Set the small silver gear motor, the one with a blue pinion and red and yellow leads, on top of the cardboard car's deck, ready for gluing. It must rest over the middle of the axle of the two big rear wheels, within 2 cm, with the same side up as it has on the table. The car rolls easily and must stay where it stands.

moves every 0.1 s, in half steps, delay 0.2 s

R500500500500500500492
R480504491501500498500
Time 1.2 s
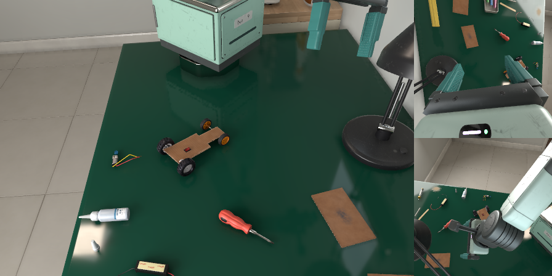C544 R555577382482586452406471484094e520473452

R450512479502500494484
R420520469503500492500
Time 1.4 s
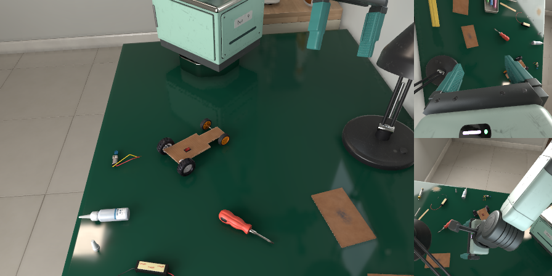C544 R555577382482586452406472484090e520473452

R408524467503500491492
R395526467504502489500
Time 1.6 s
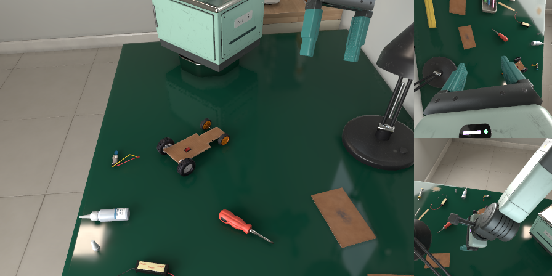C544 R549578380484587453405474484078e517473451

R393528473503502491492
R394530477503500491500
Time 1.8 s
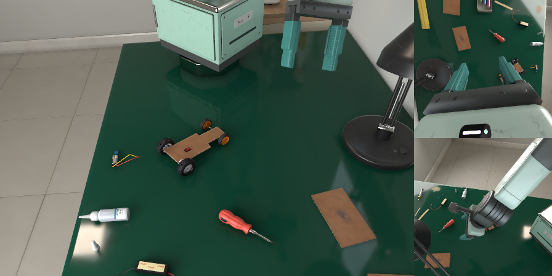C544 R539581376487588454404478483070e513472450

R394532482501500492492
R391532487501500492500
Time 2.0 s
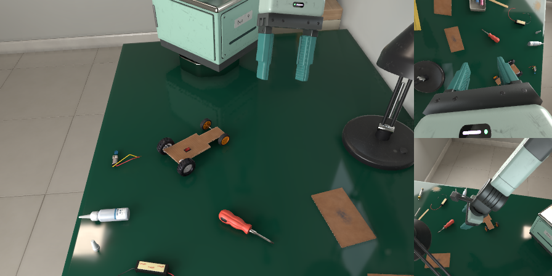C544 R528584373490589455403481484062e507472448

R395534492501500492492
R391536497499502491500
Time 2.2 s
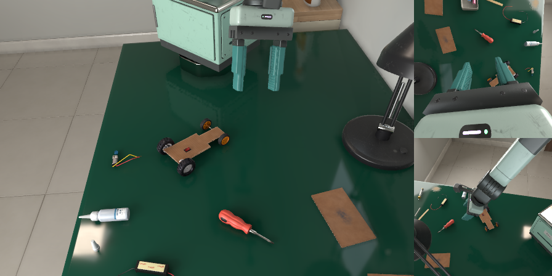C544 R516587372493589455403484484054e502472447

R394538502498502493492
R396538507498502493500
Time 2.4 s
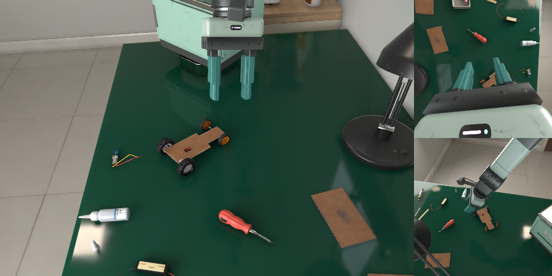C544 R505591371496589455402487484046e498473445

R393540511498502493492e511526466
R397538512496502492500e488530460
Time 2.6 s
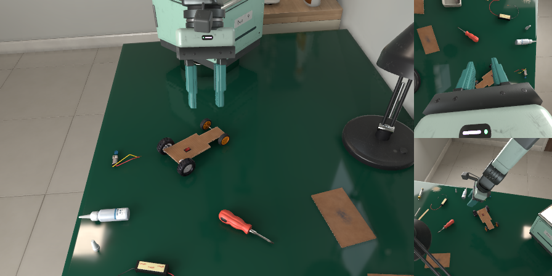C544 R494595371498589455402490485038e498474443

R395544518496502494492e473536455
R399548523494502494500e468542451
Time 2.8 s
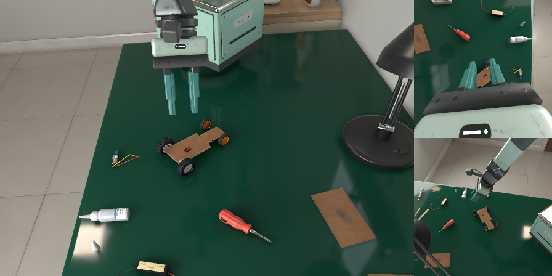C544 R483599373500589454401492485030e500476440

R402550528494502494500
R405554531491502495500
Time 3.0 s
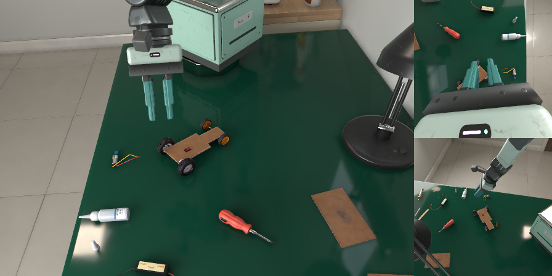C544 R472604375502588452401495486022e497480435

R411558533489502494500
R414564537487504494500
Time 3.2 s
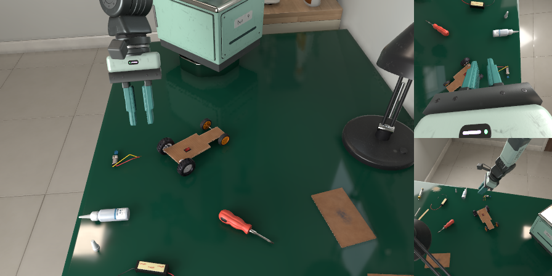C544 R462609378504587450401497487022e493485430

R420568537485504495500
R436566533484504497500
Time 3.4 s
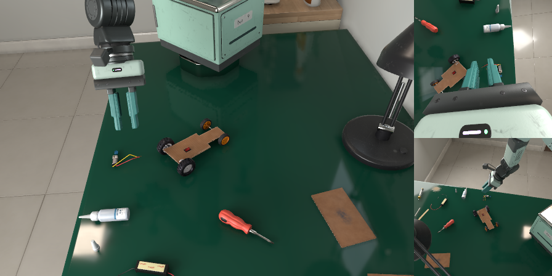C544 R453616381505584447401498488022e487491424

R456556523486502497500
R477536511491502497500
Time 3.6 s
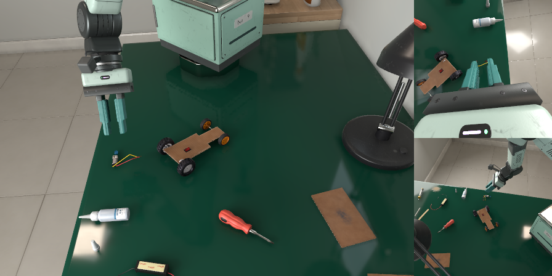C544 R447621384506582443401499489022e479499419

R490520505
hold
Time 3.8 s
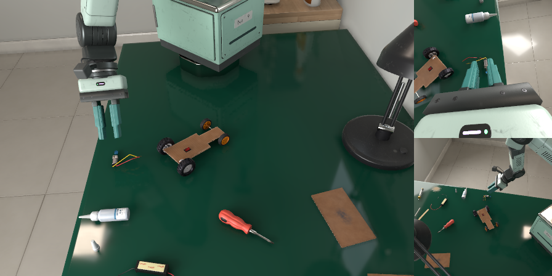C544 R442627387506579439401499490022e473507416

hold
R500502500
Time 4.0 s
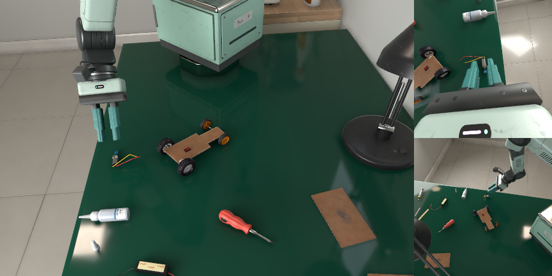C544 R440629388506578437400500490022e471510415

R501510498
R501518496
R501528492
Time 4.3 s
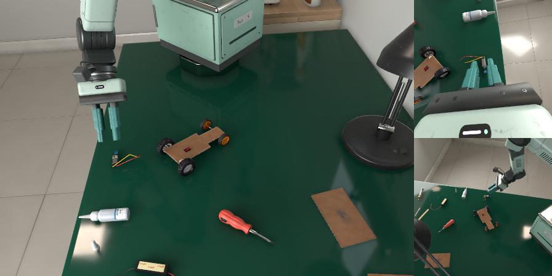C544 R440630388506578437400500490022e471510415

R499534489
R502538488
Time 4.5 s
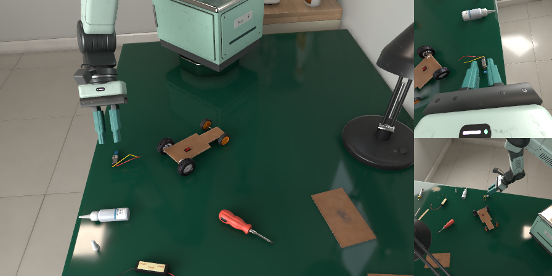C544 R441631387506578438400500490022e471512414

R501534490
R501524492
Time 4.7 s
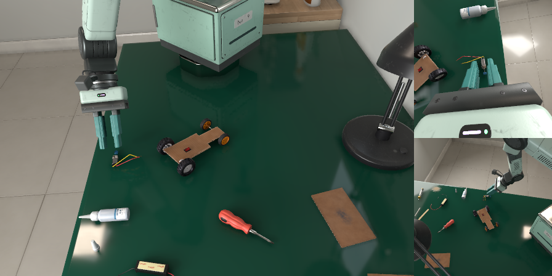C544 R440635386506578438400500490022e470515413

R499518496
R501510496
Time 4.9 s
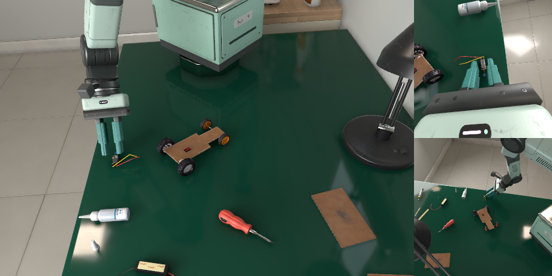C544 R441638385506578438400500490022e470519412

hold
hold
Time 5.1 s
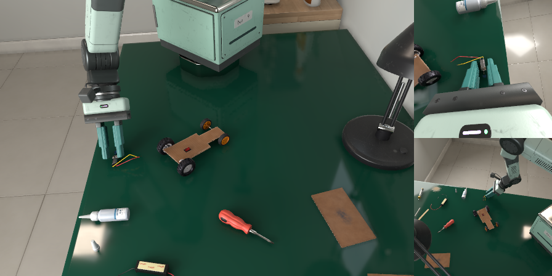C544 R441641384506578438400500490022e470521411

R500500500500500500478
hold
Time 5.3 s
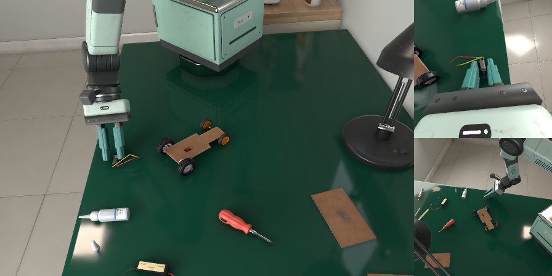C544 R441641384506578438400500490022e470521411

hold
hold
hold
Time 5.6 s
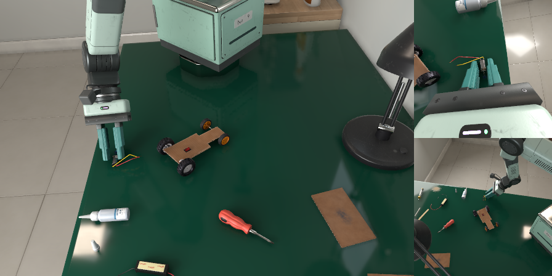C544 R441641384506578437400500490021e470521411

hold
hold
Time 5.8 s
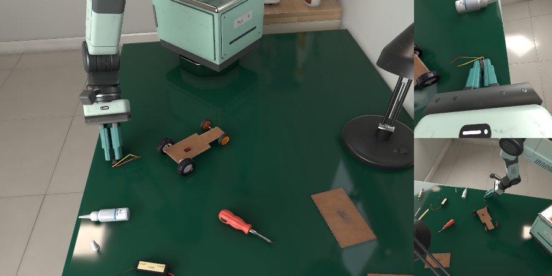C544 R441641384506578437400500490011e470521411

hold
hold
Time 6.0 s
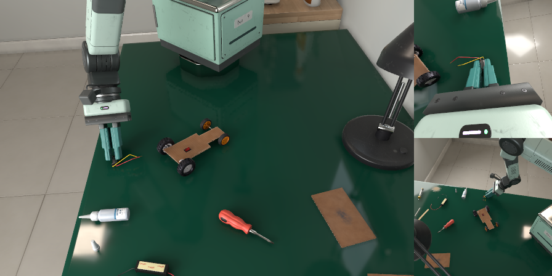C544 R441641384506578437400500490011e470521411

R500480500500496500500
R504458499500490500500
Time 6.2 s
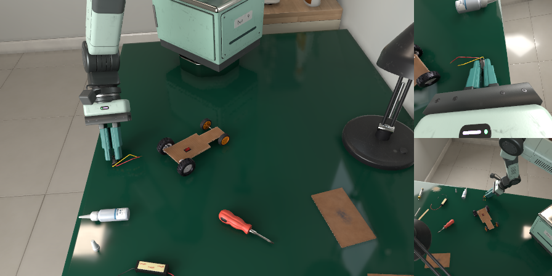C544 R441641384506578437400500490011e470521411

R518438497500482500500
R537434498500474500500
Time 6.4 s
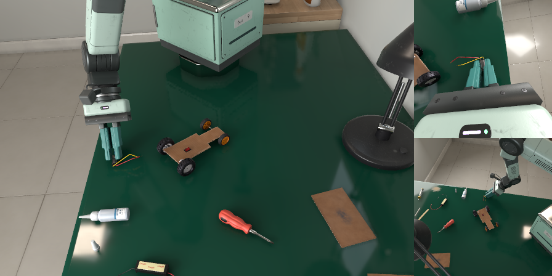C544 R441640384507578438401500490011e470520411

R561442495502468501500
R580460493504466501500
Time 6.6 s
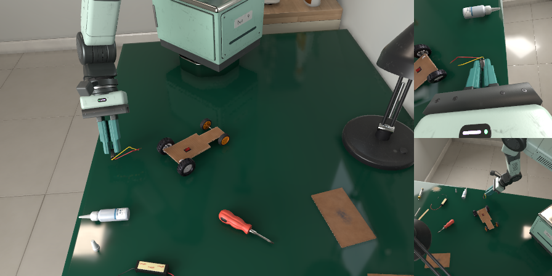C544 R442634384510578438401500484011e471515413

R595482494504466501500
R599496495504468501500
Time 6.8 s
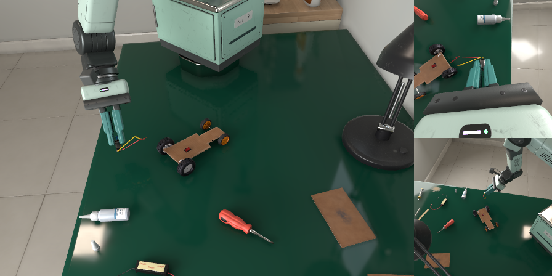C544 R446628384515578439403500476011e474508415

R596506496501470498500
R587512498497470497500
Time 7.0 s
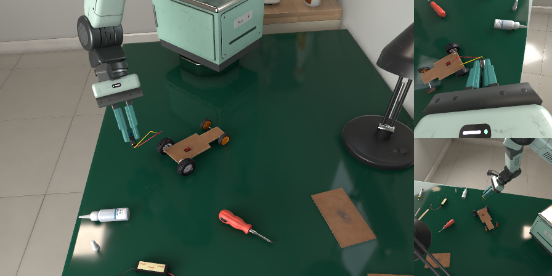C544 R458625383523579443408500461011e479505416

R564516498497474497500
R536514499497480497500e514518490
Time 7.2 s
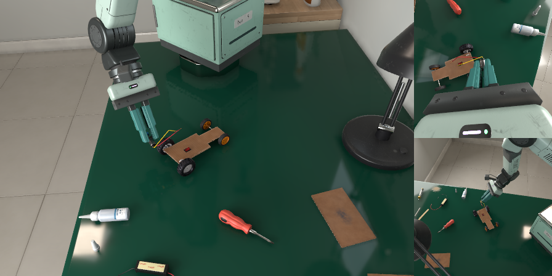C544 R468625382529579447412500452011e484504416

R515508501498488499500
R504504499
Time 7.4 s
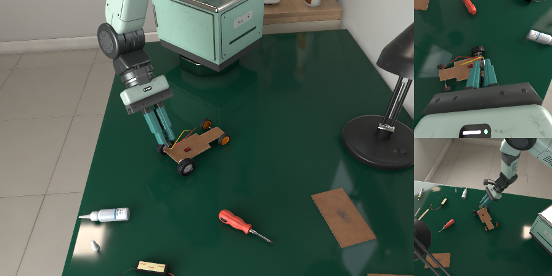C544 R475627382535578449418500443011e486506415

hold
hold
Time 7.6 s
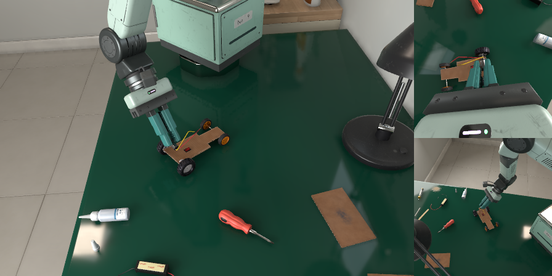C544 R477628382538578450421500439011e487507414

hold
hold
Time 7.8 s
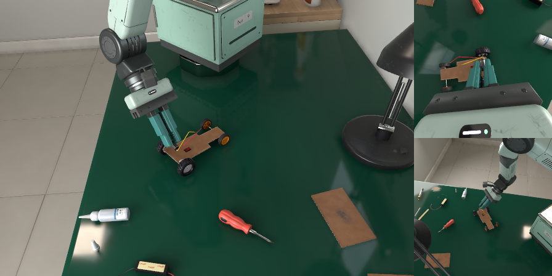C544 R477628382538578450421500439011e487508414

hold
hold
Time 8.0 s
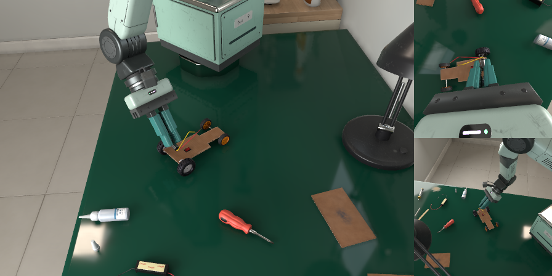C544 R477628382538578450421500439011e487508414

R504512501
R506524502
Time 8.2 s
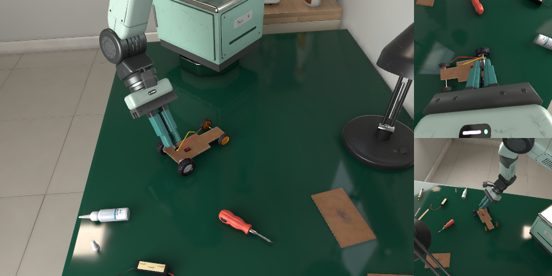C544 R477628382538578450421500439011e487508414

R506530502
R501524498
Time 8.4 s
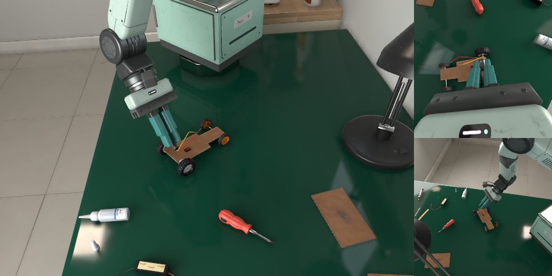C544 R477629382538578450421500439011e487508414

R500518500
R500510500
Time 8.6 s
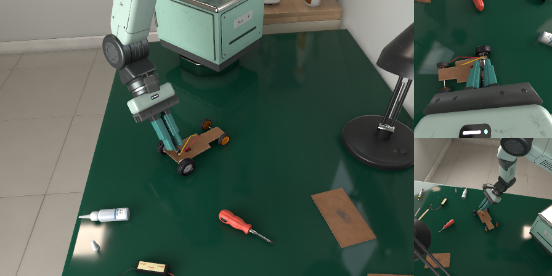C544 R478632382538578450421500439011e487511412

R500506500
hold
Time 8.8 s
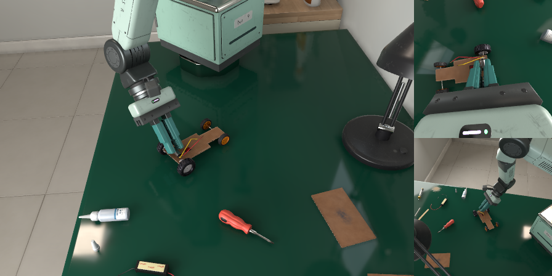C544 R478634382538578450421500439011e487513411

hold
hold
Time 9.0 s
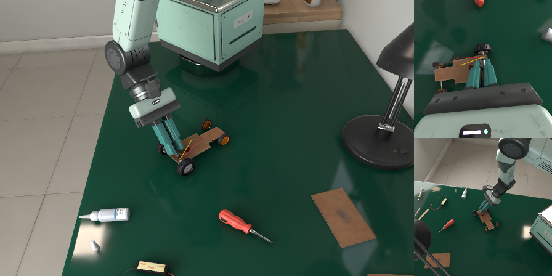C544 R478635382538578450421500439011e487514411

R500502500500500500510
R500502500500500500509
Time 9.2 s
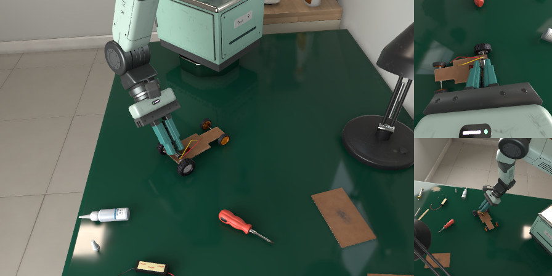C544 R478635382538578450421500439011e487514411

hold
R500500500
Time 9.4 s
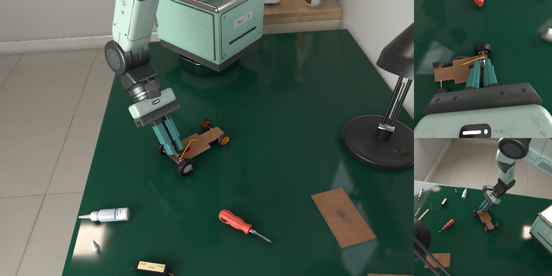C544 R478635382538578450421500439011e487514411

hold
R496488505
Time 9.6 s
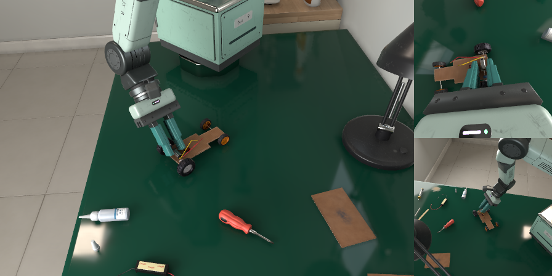C544 R478635382538578450421500439020e487514411

R492472512
R485452520
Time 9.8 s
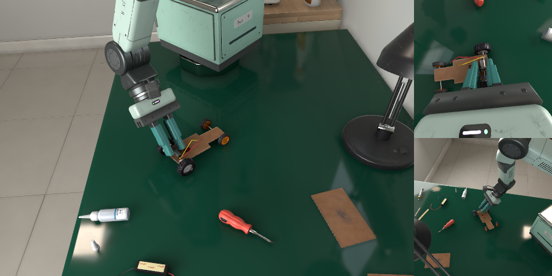C544 R478635382538578450421500439020e487514411

R479434525500500500518
R478422527
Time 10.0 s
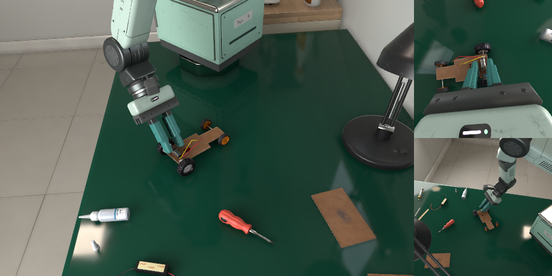C544 R477632383538578450421500439020e486511412

R482418523500500500526
R488428517
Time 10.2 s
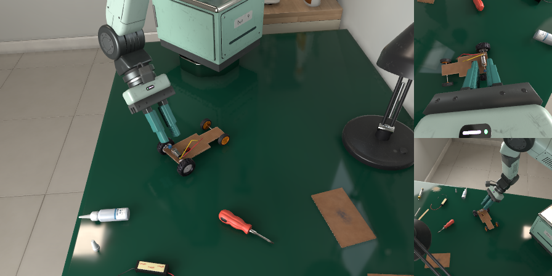C544 R475626386538578450421500439024e485505415

R490444511
R496466507e506474521
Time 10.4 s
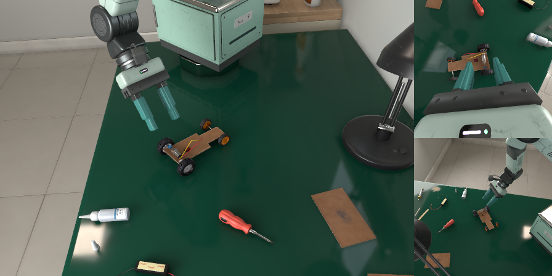C544 R473619388538578450421499439045e485497420

hold
hold
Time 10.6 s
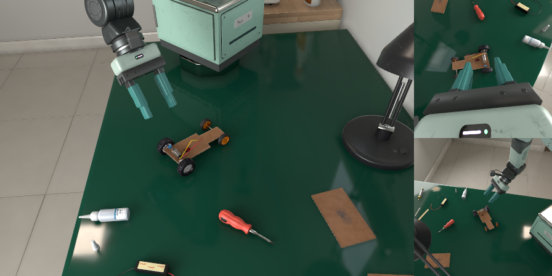C544 R472611390538578450421499439050e484491424

hold
R500500500
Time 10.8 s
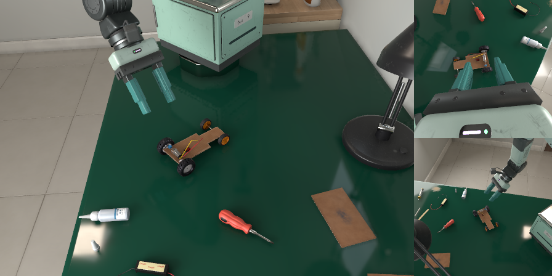C544 R472609390538578450421499439050e485490425

hold
hold
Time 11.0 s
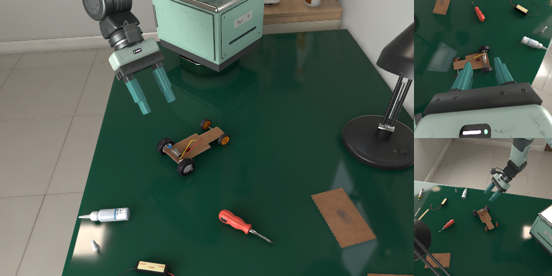C544 R472609390538578450421500439050e485490425

hold
hold
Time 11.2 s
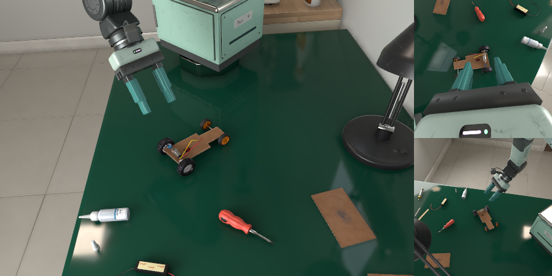C544 R472609390538578450421500439050e485490425

hold
hold
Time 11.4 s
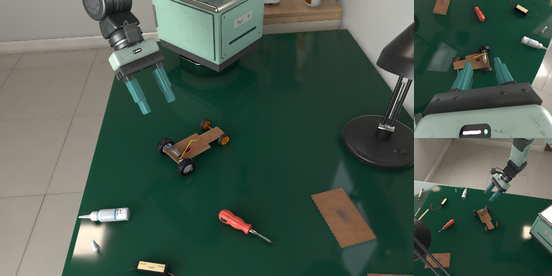C544 R472609390538578450421500439050e485490425

hold
hold
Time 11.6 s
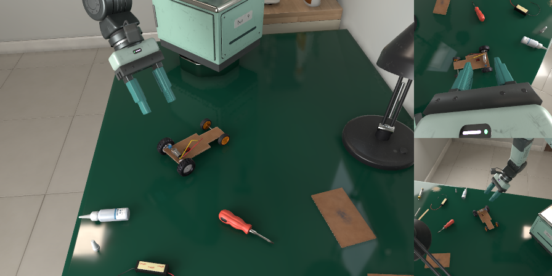C544 R472609390538578450421500439050e485490425

done
